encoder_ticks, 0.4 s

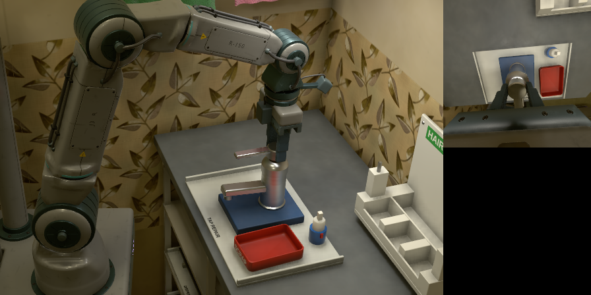R joints 0 10 21 104 -3 68 7, 470 144 1005, -1 0 -100, 28 -96 -1, 37. Torso joints 410. Camera 268 -1086 1853, 6 82 -56, 100 -5 3
2045,2160,2291,3226,2009,2817,2123,37,410

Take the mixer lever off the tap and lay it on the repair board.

2045,2155,2291,3214,2011,2834,2122,27,410
